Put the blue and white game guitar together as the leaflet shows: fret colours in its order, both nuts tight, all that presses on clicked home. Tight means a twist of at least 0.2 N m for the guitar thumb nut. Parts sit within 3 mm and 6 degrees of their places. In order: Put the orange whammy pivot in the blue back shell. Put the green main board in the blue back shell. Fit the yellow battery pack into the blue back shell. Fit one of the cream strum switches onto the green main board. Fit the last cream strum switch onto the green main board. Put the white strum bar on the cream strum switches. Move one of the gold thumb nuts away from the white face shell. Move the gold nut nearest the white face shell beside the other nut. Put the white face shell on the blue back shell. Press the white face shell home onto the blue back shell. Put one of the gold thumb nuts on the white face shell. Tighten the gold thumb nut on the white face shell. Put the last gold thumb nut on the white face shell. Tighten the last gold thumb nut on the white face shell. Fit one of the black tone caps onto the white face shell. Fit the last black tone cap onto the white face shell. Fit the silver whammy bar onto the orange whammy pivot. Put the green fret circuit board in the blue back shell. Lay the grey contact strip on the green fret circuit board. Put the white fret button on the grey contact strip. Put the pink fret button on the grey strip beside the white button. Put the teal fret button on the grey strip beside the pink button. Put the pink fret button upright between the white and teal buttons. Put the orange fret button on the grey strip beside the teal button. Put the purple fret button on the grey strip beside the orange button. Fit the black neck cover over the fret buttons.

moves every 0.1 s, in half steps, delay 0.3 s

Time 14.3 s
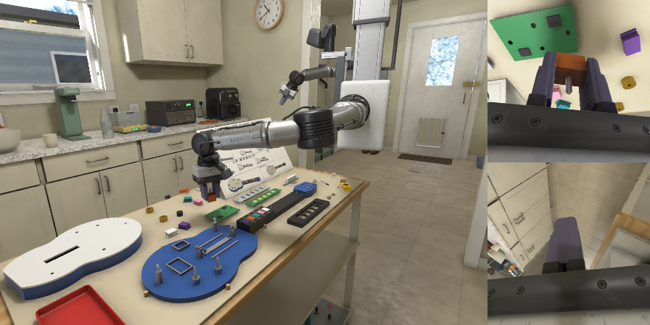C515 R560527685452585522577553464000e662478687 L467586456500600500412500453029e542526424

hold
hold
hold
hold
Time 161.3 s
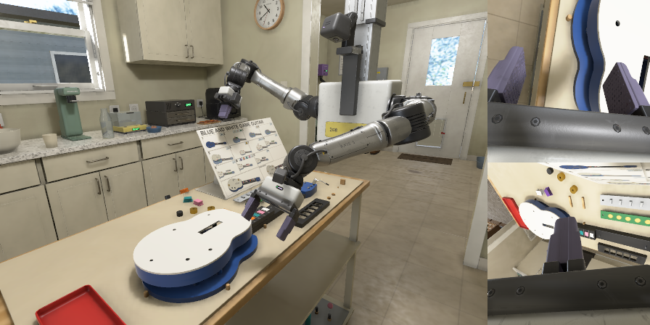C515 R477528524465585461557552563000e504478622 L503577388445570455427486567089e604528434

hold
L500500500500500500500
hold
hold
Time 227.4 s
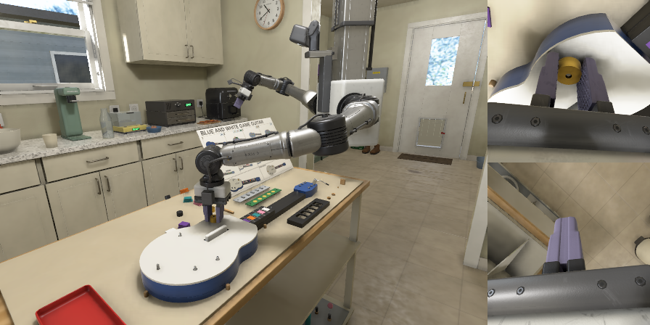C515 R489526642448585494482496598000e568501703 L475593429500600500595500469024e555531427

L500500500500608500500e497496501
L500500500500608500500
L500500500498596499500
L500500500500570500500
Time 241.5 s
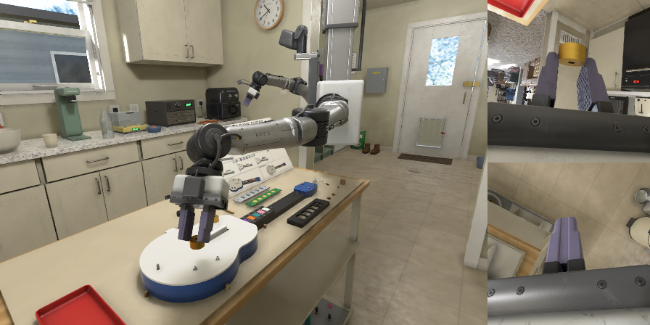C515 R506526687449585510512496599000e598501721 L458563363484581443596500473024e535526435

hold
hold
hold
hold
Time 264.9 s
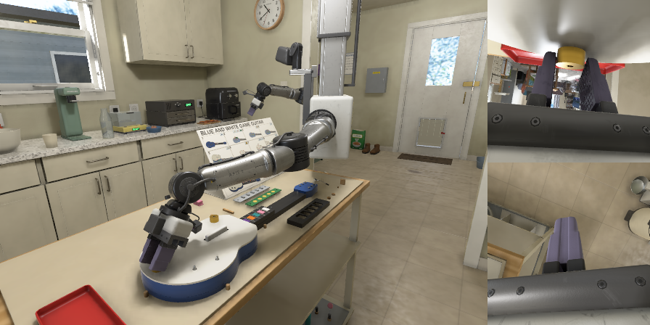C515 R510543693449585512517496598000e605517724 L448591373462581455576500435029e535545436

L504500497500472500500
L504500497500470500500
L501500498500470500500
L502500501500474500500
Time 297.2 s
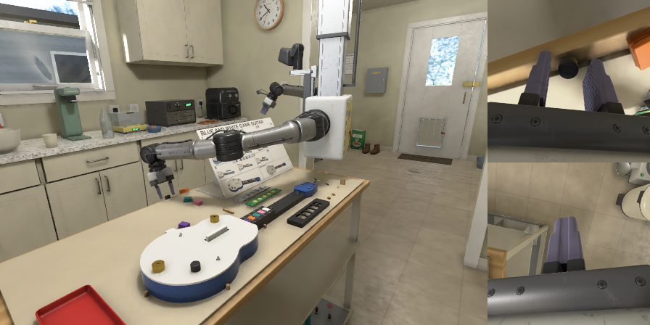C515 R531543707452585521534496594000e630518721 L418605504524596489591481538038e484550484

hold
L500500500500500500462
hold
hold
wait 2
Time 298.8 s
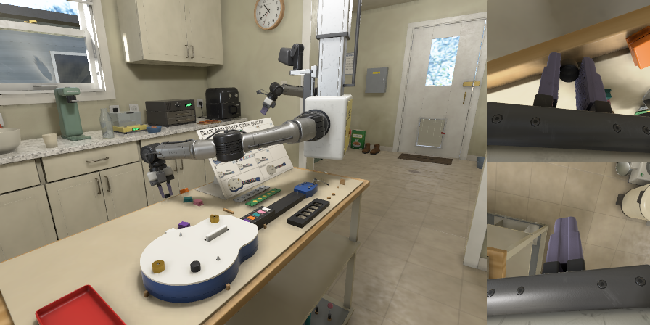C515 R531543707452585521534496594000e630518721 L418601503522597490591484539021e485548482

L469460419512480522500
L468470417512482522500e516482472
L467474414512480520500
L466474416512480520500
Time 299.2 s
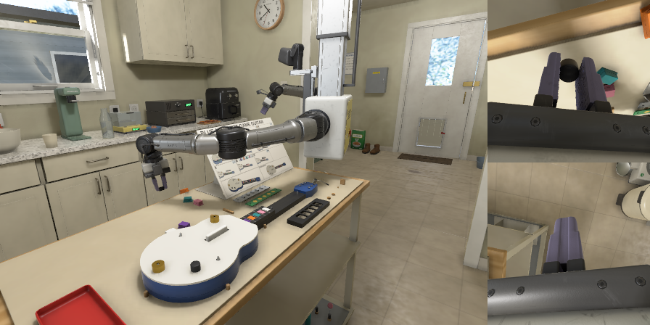C515 R531543707452585521534496594000e630518721 L412590490509600500586492550021e489544475

L469476419512482520500
L472480427512484517500
L480486447508488511500
L488492471505492507500
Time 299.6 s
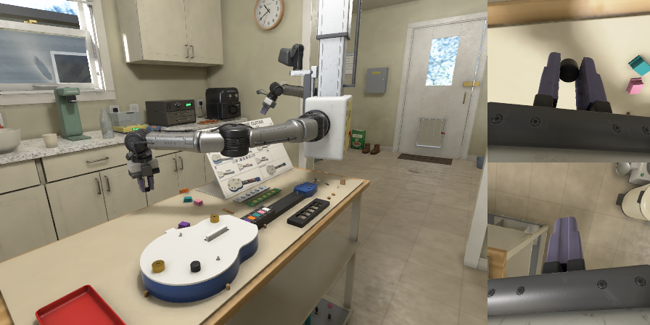C515 R531543707452585521534496594000e630518721 L406585474495599510580498561021e490542473

L495498488
hold
hold
hold
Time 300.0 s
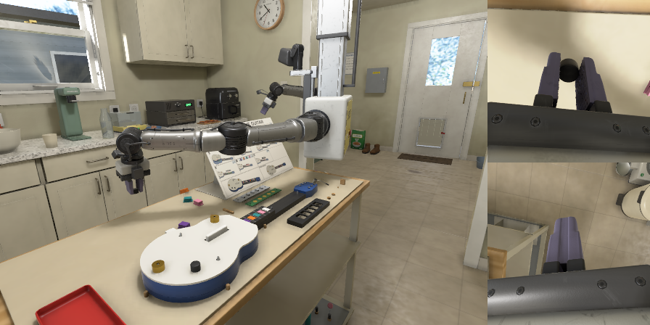C515 R531543707452585521534496594000e630518721 L402582463486598515574500567021e488541476

B497500501
B489502504
B478506508
B467510511
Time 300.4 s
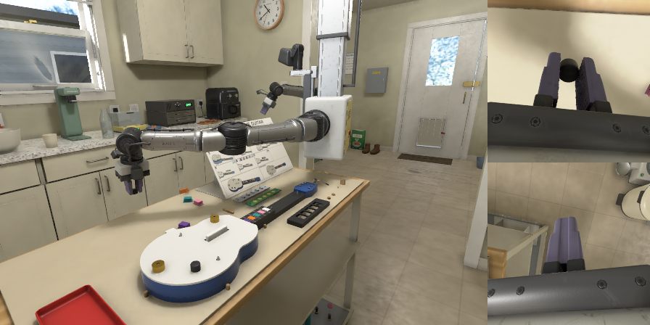C515 R531543707452585521534496594000e631518721 L403582463486598515574500567021e488541476

B457513515
B449515518
B443517520
B440519521
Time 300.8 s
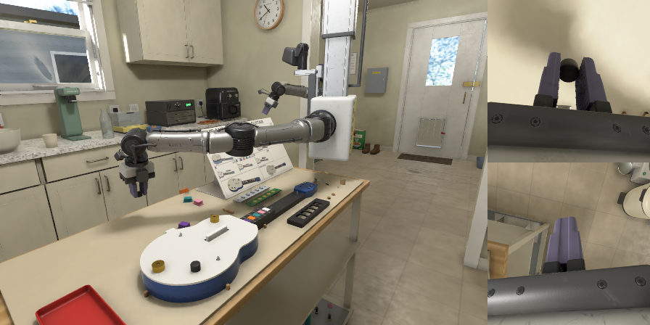C515 R537543696452585519530496595000e636518713 L417582448486598514572500569021e502541463

B439521521
B441522521
L497498501 B443521521
B448520519
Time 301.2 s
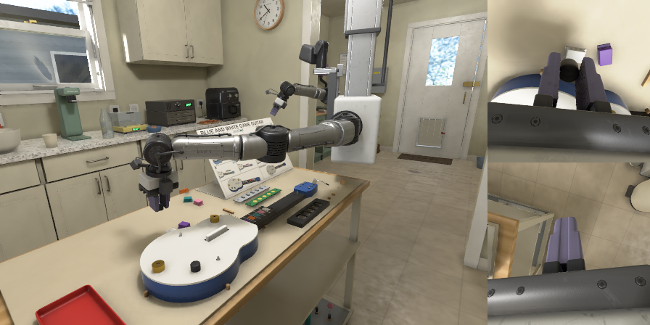C515 R549543676451585517525496597000e647518696 L442583422485598513568500573021e529541439

B456519516
B464516513
B474511510
B485507506
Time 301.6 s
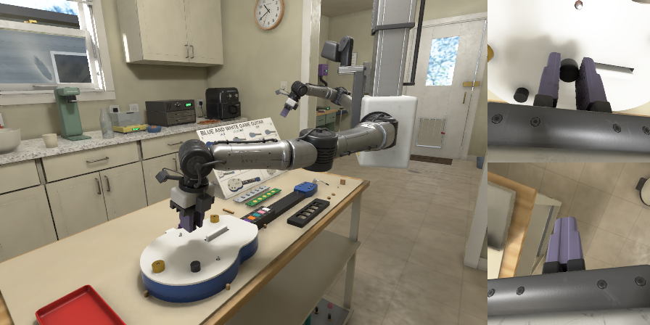C515 R562543652450586513519496598000e657518681 L473583391485598512563500578021e554541417

hold
hold
hold
hold
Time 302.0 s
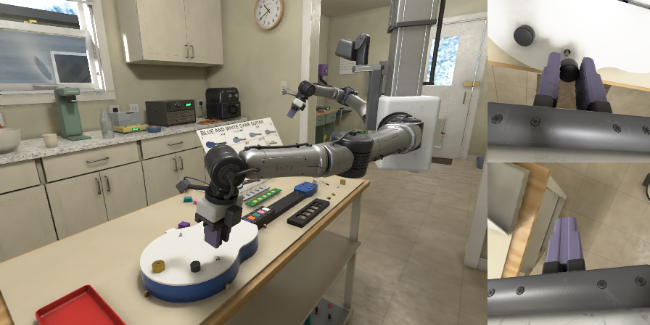C515 R566543644450585512517496598000e661518675 L482582382484598512562500579021e563541409

hold
hold
hold
hold
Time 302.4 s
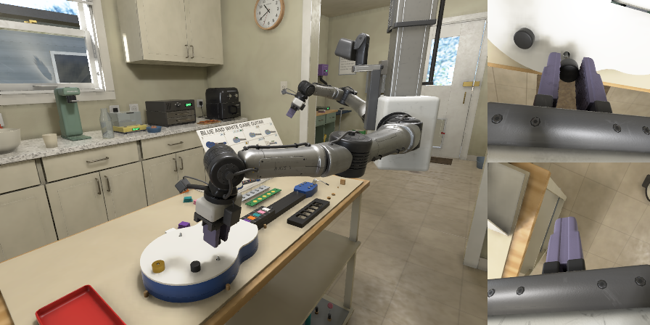C515 R566543645449585512517496598000e661518676 L481582382484598512562500579021e563541410

hold
hold
L500508500
L503516499
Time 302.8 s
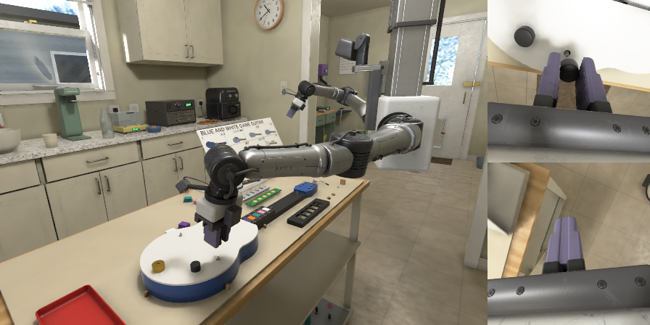C515 R566543645449585512517496598000e661518675 L481582382484598512562500579021e563541410

L503518499
L503514499500502500500
hold
hold
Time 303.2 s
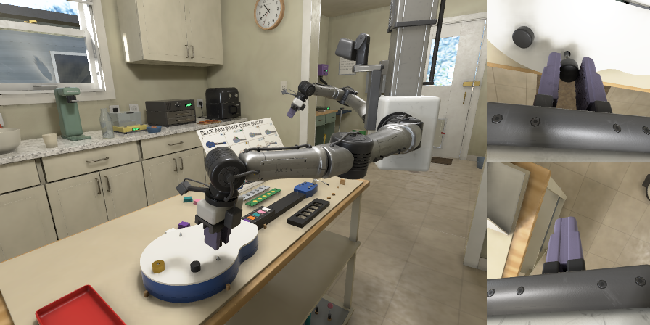C515 R566543645449585512517496598000e661518675 L481585382484598512562500579021e563542409

hold
L499512497
L499524497
L498528499
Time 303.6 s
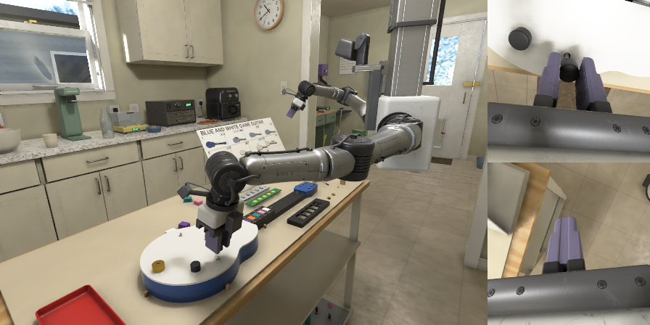C515 R566543645449585512517496598000e661518675 L481586382484598512562500578021e564543409

L500524500
L500520500
L500518500500498500500
L500516500
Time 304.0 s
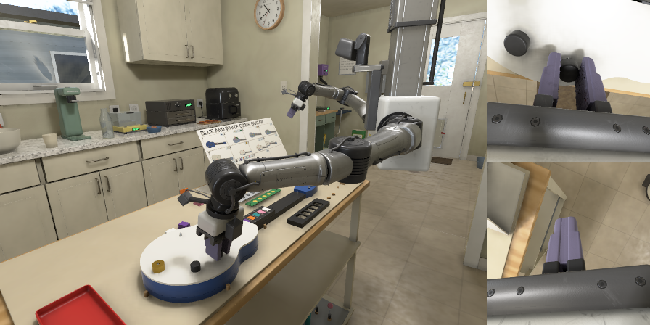C515 R566543645449585512517496598000e661518675 L481592382484598512562500578021e563545410

L501518498
hold
hold
L501510498
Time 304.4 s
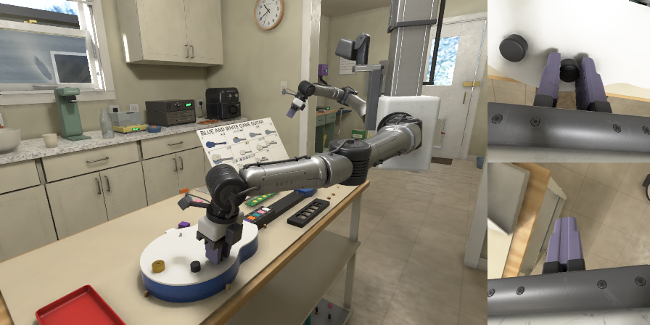C515 R565543644449585512517496598000e661518675 L481593382484598513562500578021e563546410

L501504498
L501502498
hold
hold
L501502498498500499512
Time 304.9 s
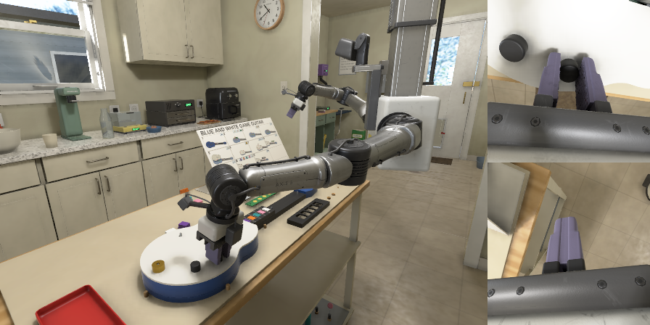C515 R566543645449585512517496598000e661518675 L481593382484598513562500579021e563546410

hold
hold
hold
L500500500
hold
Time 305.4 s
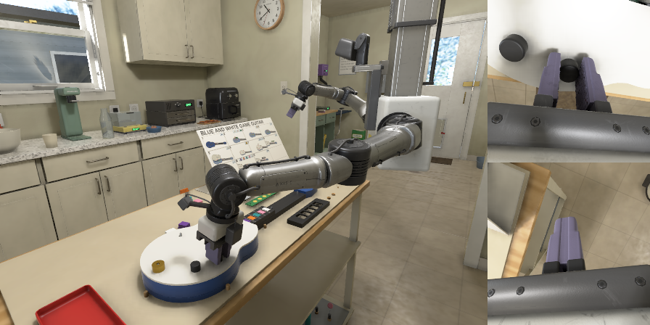C515 R566543645449585512517496598000e661518675 L481593382484598512562500579027e563546410

L500492500
L500482500
L504462506500510500500
L512438520497526501500
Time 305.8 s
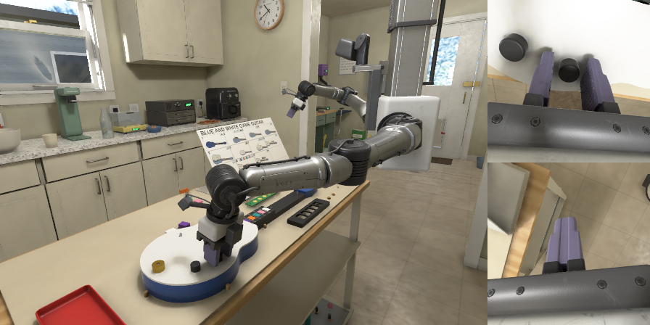C515 R566543645449585512517496598000e661518675 L481592382485598512562500579033e563546410

L525438535495536502500
L538458553495540502500
L546480568495542502500
L555496582495546502500e561498450
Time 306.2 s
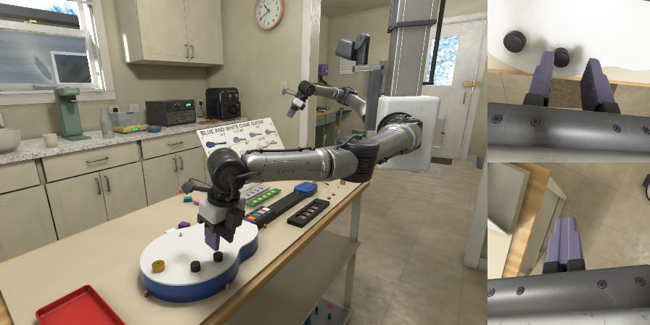C515 R565543645449585512517496599000e661518675 L485580387486598512576503565033e568542404

L559504591496548503500e559498458
L563508592497550501500e548500468
L563510592497550501500e539502477
L561510592497550501500e531500482
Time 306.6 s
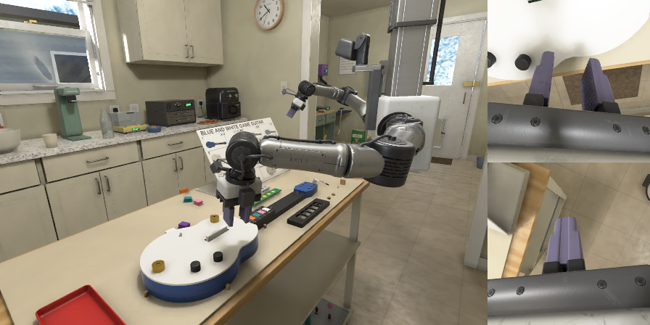C515 R566543645449585512517496599000e661518675 L497579405488599512594507534033e582542393

L560510593497552501500
L560510593497552501500
L563510592497550501500
L563510592499550502500
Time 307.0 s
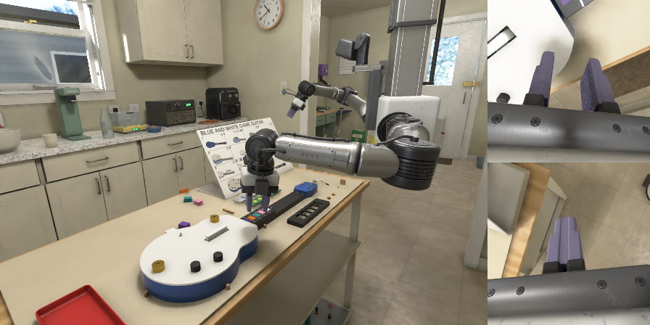C515 R566543645449585512517496598000e661518675 L509580423491599512600509502033e589542389

L560510593499552502500
L560510593499552502500
L560510593499552502500
L560510593499550502500
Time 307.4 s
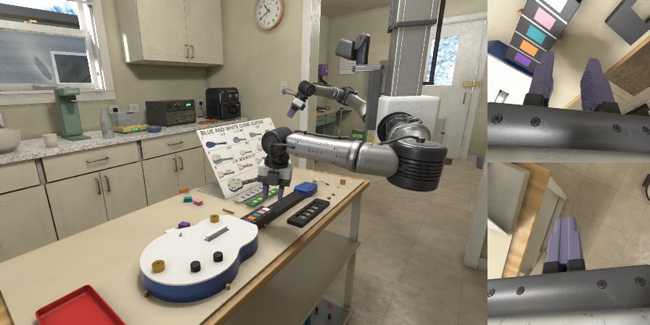C515 R566543645449585512517496598000e661518675 L524583445494599513591511460033e590542388

Re498500499 L562510594499550502500e469500518
L562508594501552503500
L561508592501552503500
L561510592499550502500
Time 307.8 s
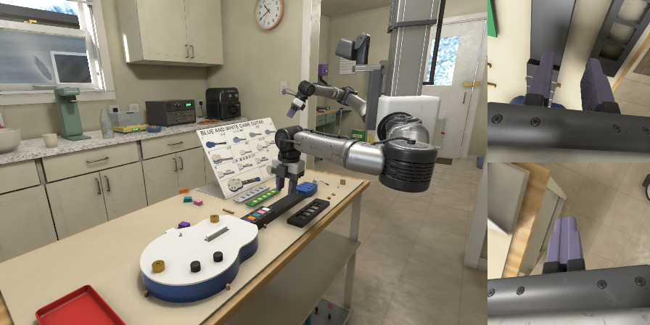C515 R566543645449585512517496598000e661518675 L537584465497599513569512429033e585543391

L560510593502550501500
L560508593502552501500e435506552
L561508592501550503500e432504560
L561508592503550504500
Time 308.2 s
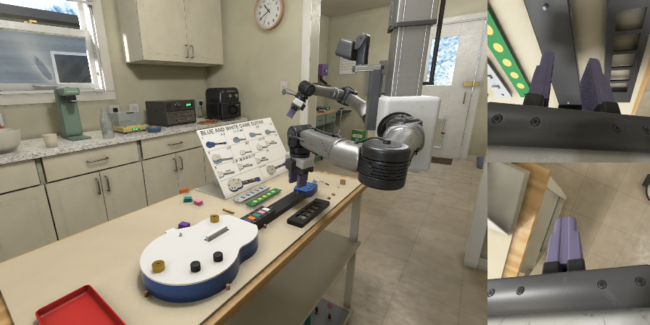C515 R566543645449585512517496598000e661518675 L551586485500599514537513408033e574545399

L561508592504550502500
L560508593504550502500
L559508591503550504500
L559508588503548504500
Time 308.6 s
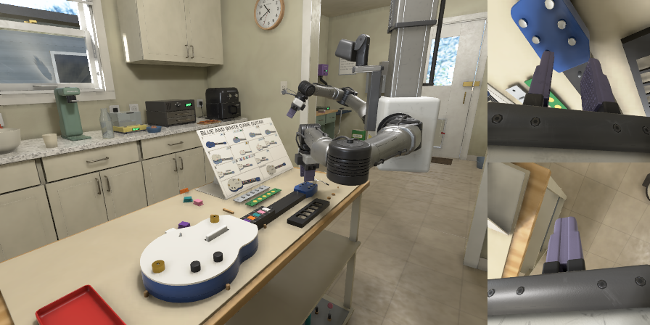C515 R566543645449585512517496598000e661518675 L562588502503599515504514401033e559547414

L555508582504544502500
L541506561504534502500
L526502538502522501500
L512500515500510500500
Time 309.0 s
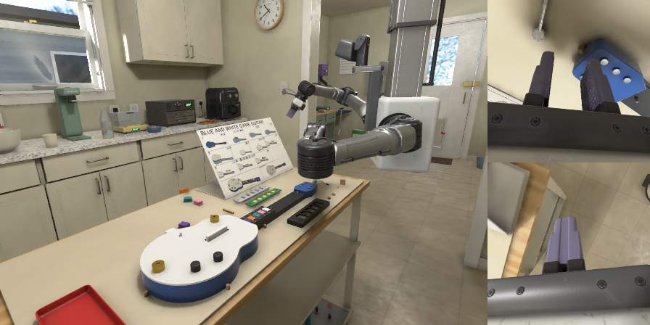C515 R566543645449585512517496598000e661518675 L575590522506599515468516407033e546550438

L503500504
hold
hold
L494512504
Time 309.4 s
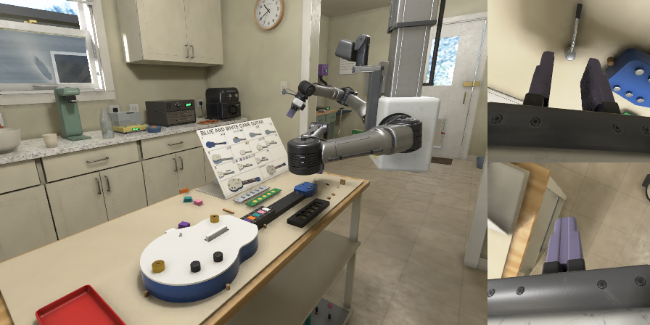C515 R566543645449585512517496598000e661518675 L579590527507599515458516411033e544550445

L488524505
L485538508
L487546509
L492546507e504520502
L499536506
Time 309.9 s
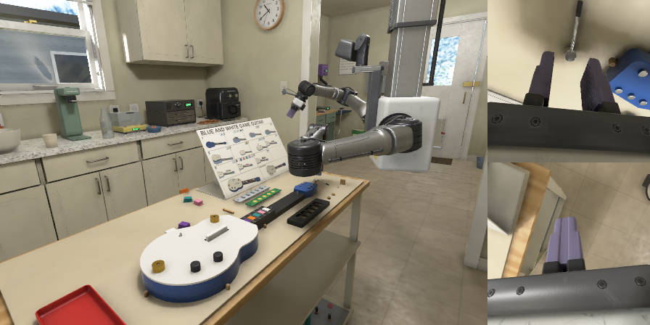C515 R566543645449585512517496598000e661518675 L577593528507599515459516410033e544554445

L500524504
L501514503
hold
hold
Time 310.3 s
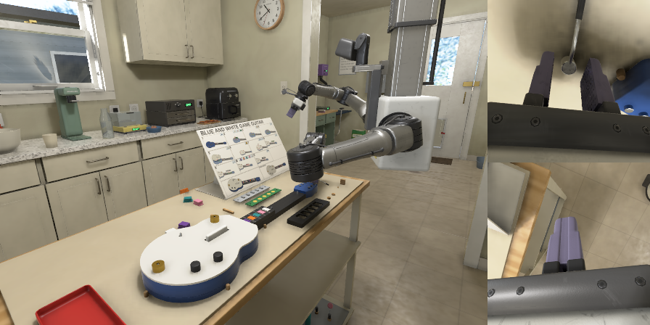C515 R566543645449585512517496598000e661518675 L576603529507599515459516410033e545558446

L500500500
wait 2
R500492500e500492500 L500492500e501494498
R500480500e500480500 L500480500e501482498
R500466500e500466500 L500466500e501466498
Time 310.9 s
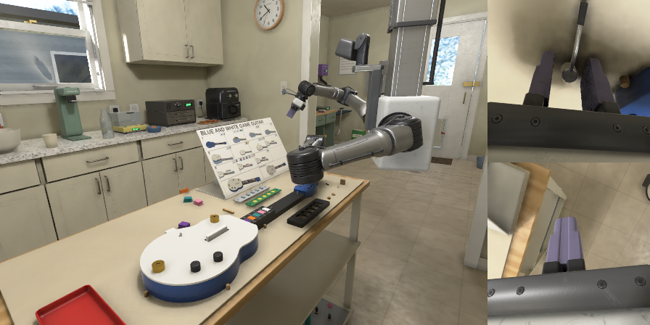C515 R566543645449585512517496598000e661518675 L576604530507599515459516410033e545558446

R500456500e500456500 L500456500e501456498
R500446500e498450499 L500446500e499448497
R500446500e498452499 L500446500e498448499
R500450500e500452500 L500450500e498452499
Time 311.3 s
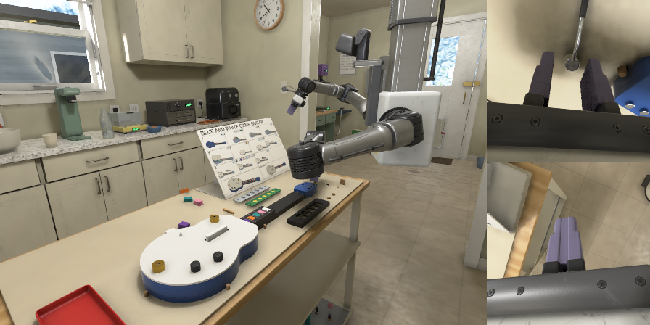C515 R566536645449585512517496598000e661511675 L576596530507599515459516410033e545552446

R500454500e500454500 L500454500e501456498
R500454500e500454500 L500454500e501456498
R500454500e500456500 L500454500e501454498
R500456500e500456500 L500456500e501454498
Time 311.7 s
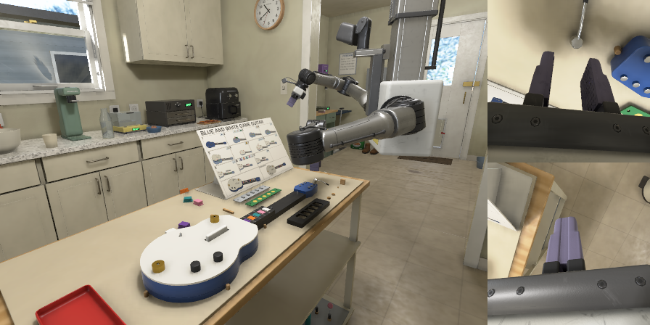C515 R566523645449585512517496598000e661501675 L576584529507599515459516410033e545541446

R499458502e500456500 L500458500e501456498
R500462500e500458500 L500464500e501460498
R500474500e502466501 L500476500e501470498
L500488500e500482500
